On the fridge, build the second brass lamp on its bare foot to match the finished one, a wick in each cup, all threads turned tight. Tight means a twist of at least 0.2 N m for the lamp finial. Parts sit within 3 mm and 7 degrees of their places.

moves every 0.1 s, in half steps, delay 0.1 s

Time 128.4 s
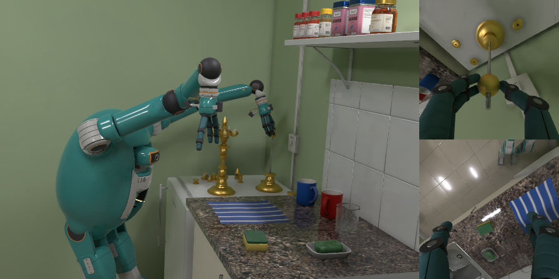C510 R500565632500600499532501595126t500425646i512574647m488574647e470541691 L581591834538591485539499592031t500525645i512477647m488477647e487555856

L498588502
L498590500
L498590500
L500588500
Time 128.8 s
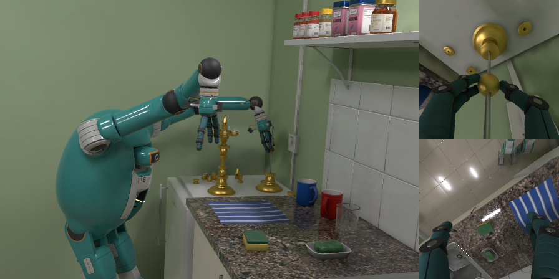C510 R500565632500600499532501595126t500425646i512574647m488574647e470541691 L580611834538591485539499592031t500525645i512477647m488477647e485560859

L500584500
L498574500
L498560500e504510499
L500542500
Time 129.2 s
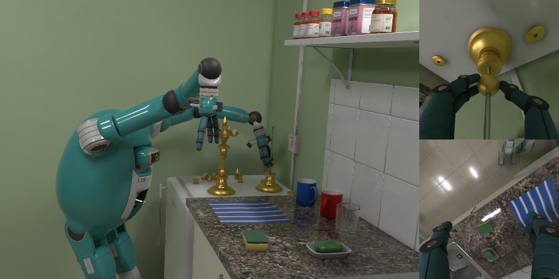C510 R500565632500600499532501595126t500425646i512574647m488574647e470540691 L580628835538591485539499592031t500525645i512477647m488477647e486564860

L500526500t500489497i500509498m500508498
L498516500t500496499i500503499m500503499
L500506500t500501500i500499500m500499500
Lt500502500i500498500m500498500
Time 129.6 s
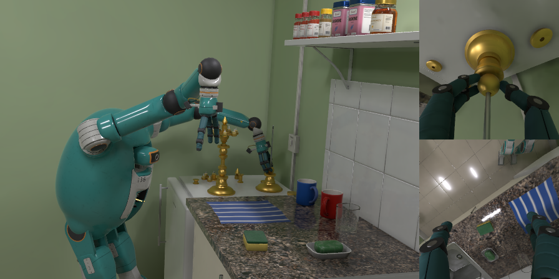C510 R500565632500600499532501595126t500425646i512574647m488574647e470540691 L580632835538591485539499592034t500526646i512476647m488476647e486565859

Lt500503500i500497500m500497500
Lt500504500i500496500m500496500
Lt500509500i500491500m500491500
Lt500506500m500493500
hold
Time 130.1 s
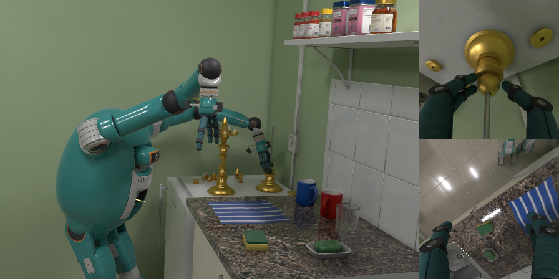C510 R500565632500600499532501595126t500425646i512574647m488574647e470540691 L580632835538591485539499592048t500534646i512468647m488468647e487565859

hold
Lt500501500m500499500
Lt500507502i500493501m500493501
Lt500517504i500480503m500479503
Lt500533501i500469501m500471501
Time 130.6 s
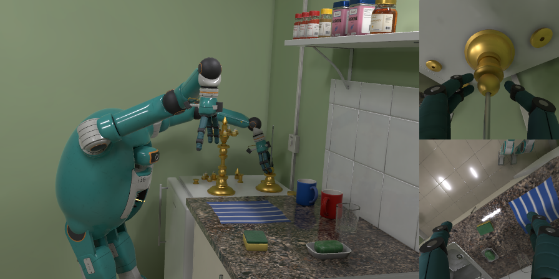C510 R500565632500600499532501595126t500425646i512574647m488574647e470540691 L580632835538591485539499592064t500541648i512460649m488460648e487565859

Lt500532498i500470499m500471499
Lt500522497i500477497m500477497
Lt500512497
hold
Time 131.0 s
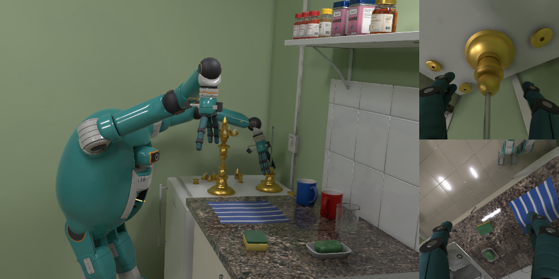C510 R500565632500600499532501595126t500425646i512574647m488574647e470540691 L580632835538591485539499592126t500572646i512428647m488429647e487565859

Li500498499m500497499
Lt500501500i500500499m500500499
L486496504t500488500i500509500m500509500
L470488513i500512500m500512500
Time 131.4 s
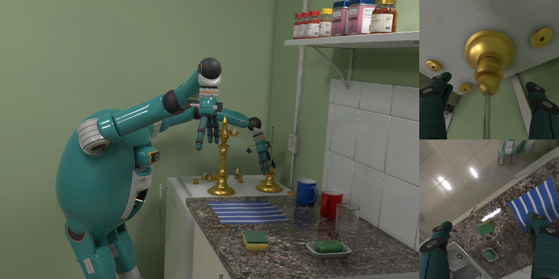C510 R500565632500600499532501595126t500425646i512574647m488574647e470540691 L579632835538591485539499592126t500573646i512429647m488429647e486565860

L458484531500502502500i500511500m500512500
L455488548499506506500t500493499i500510499m500511499
L463508561499510508500t500494500i500511500m500511500
L477532569500514510500t500494500i500511500m500512500
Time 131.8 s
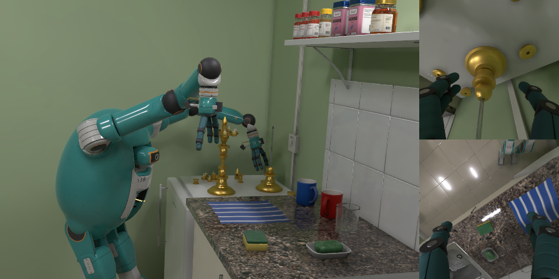C510 R499565632500600499532501595126t500425646i512574647m488574647e470540691 L570630845534593484543500590098t500559646i512443647m488445646e478562865

L491548568499514508500t500494500i500512500m500512499
L502556562499512506500t500493500i500511497m500512495
L517556558498508502500t500493500i500511493m500512490
L535554553498504500500t500492499i500512486m500512486
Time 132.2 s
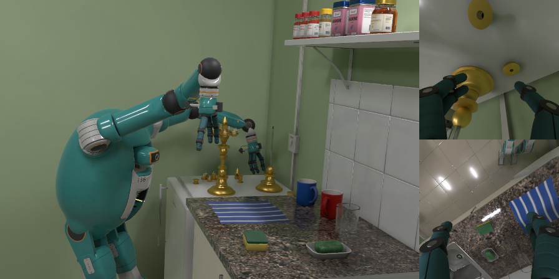C510 R500565632500600499532501595126t500425646i512574647m488574647e470540691 L571642859528594480551503586076t500552646i512458644m488460642e482568863

L542546544498500500500t500491497i500505493m500504493
L537534530t500491493i500504493m500503494
L523518517500498498500t500491490i500503495
L509506507t500491488i500503496
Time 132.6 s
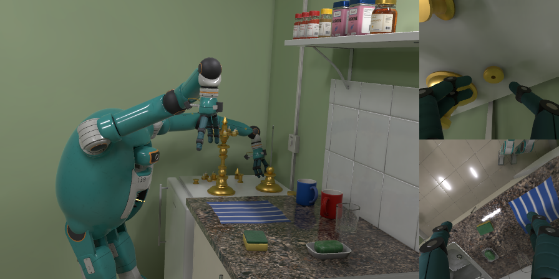C510 R500565632500600499532501595126t500425646i512574647m488574647e470540691 L578649866528594479551505586057t500540640i512466634m488467633e492579855

L501500504t500488496i500505499m500505499
Lt500501501i500500499m500500499
Lt500500498
L500516500t500496498i500504498m500503499
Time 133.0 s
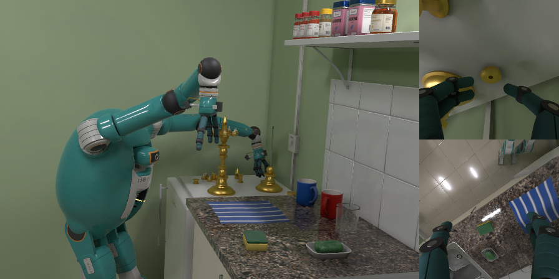C510 R500565632500600499532501595126t500425646i512574647m488574647e470540691 L578649866528594479551504586049t500535635i512468632m488468631e492580855

L500540500t500486495i500510497m500510497
L500546500t500500498i500499501m500500501
L500532500t500504498i500496501m500496501
L500518500t500508499
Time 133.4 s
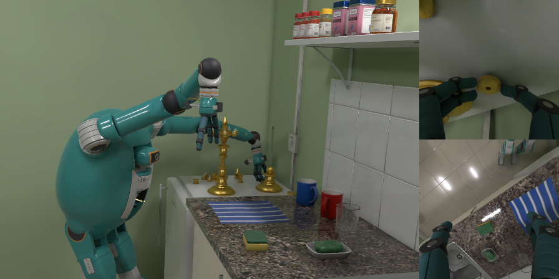C510 R500565632500600499532501595126t500425646i512574647m488574647e470540691 L578657866528594479551504586042t500530631i512471631m488471631e494584853

hold
Li500497501
Li500500501m500500499
Lt500496499i500504500m500505499
hold
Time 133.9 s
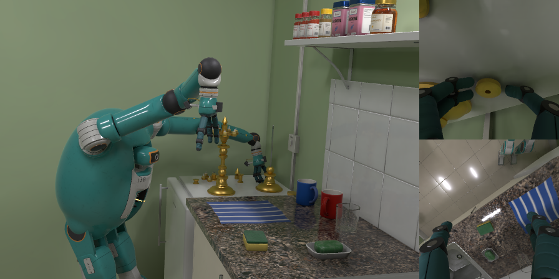C510 R500565631500600499532501595126t500425646i512574647m488574647e470540691 L578658866528594479550504586047t500533630i512470630m488468631e494585853

Li500505501m500505500
Lt500494500i500504501m500505500
Li500504501m500505500
Li500504501m500505500
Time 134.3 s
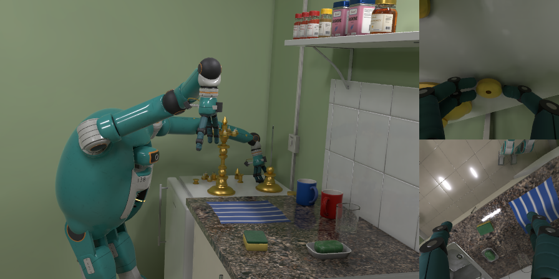C510 R499565631500600499532501595126t500425646i512574647m488574647e470540691 L578658866528594479550504586037t500528629i512474630m488474631e494585853

Lt500502500i500504501m500501500
Li500504501
Li500505501
Lt500499499i500500501
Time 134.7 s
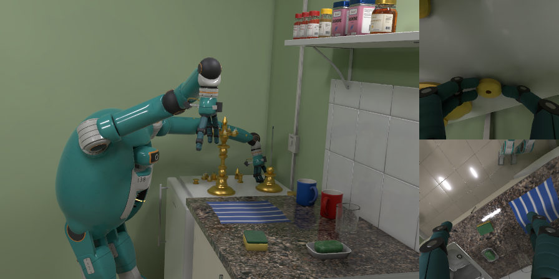C510 R499565631500600499532501595126t500425646i512574647m488574647e470540691 L578658866528594479550504586035t500529630i512477630m488475631e494585853

Lt500494498i500502499m500504498
Lt500490497i500505498m500507497
Lt500489496i500508497m500509496
hold
L500502500i500509497m500510496
L500500500
L500498500
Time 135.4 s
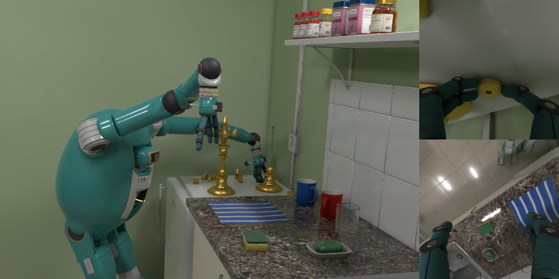C510 R500565632500600499532501595126t500425646i512574647m488574647e470540691 L578658866528594479550504586033t500527629i512478630m488475631e494585853

Lt500489496
Lt500492497i500506498m500508497
hold
hold
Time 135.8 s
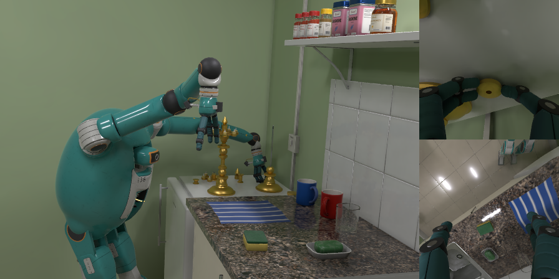C510 R500565632500600499532501595126t500425646i512574647m488574647e470540691 L578658866528594479551504586033t500527630i512478630m488475631e494585853

L500484500
L500462498500498500500
L499434496500496500500
L498412490500492502500
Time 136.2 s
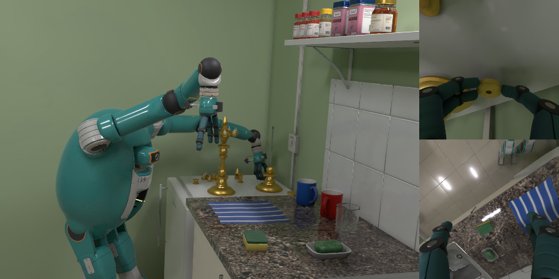C510 R500565632500600499532501595126t500425646i512574647m488574647e470540691 L578650866529594479549504587033t500527630i512478630m488475631e492579856

L498400486500490502500t500491496i500507497m500509496
L497400484500490502500t500490496i500508497m500510496
L499400484500488500500t500489495
L499400484500488500500
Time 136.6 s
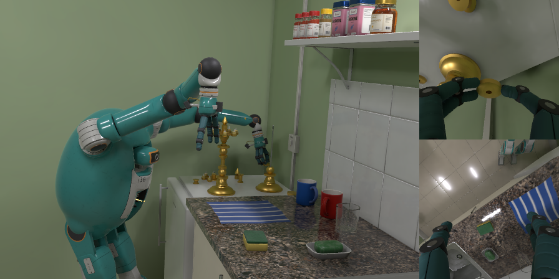C510 R500565632500600499532501595126t500425646i512574647m488574647e470540691 L578628862530594482542504591033t500527630i512478630m488475631e488567859

L497398484500488502500
L497400482500488502500e497456492
L497402480500488500500e497458492
L495400479498486500500e495466493
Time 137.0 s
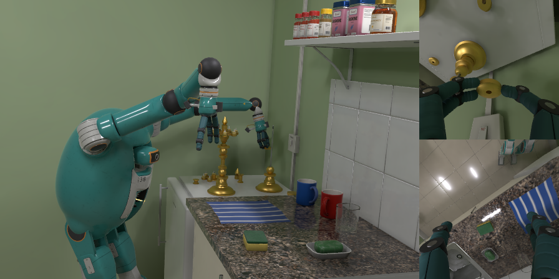C510 R500565632500600499532501595126t500425646i512574647m488574647e469540691 L578605858531594485533504594033t500527630i512478630m488475631e486558858

L486404476498486500500
L479406469500486498500
L479410461499484496500
L482416450499482496500
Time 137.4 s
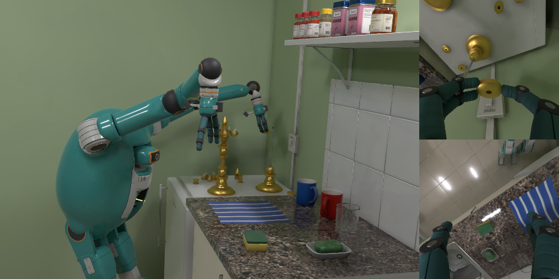C510 R500565632500600499532501595126t500425646i512574647m488574647e470540691 L574585852534593488522505598033t500527630i512478630m488475631e482552859

L500426439499478496500
L525438429499476496500
L538456433500478498500
L534472448500482500500
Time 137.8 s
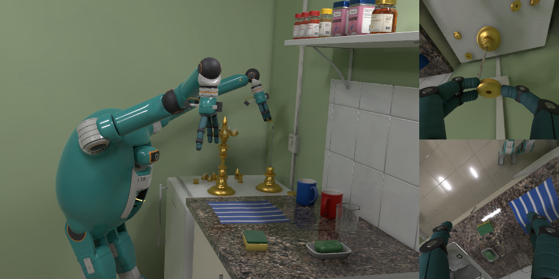C510 R500565632500600499532501595126t500425646i512574647m488574647e470540691 L578571838538592494505505600033t500527630i512478630m488475631e488547852

L523486470500490498500
L508494489500496498500
hold
hold
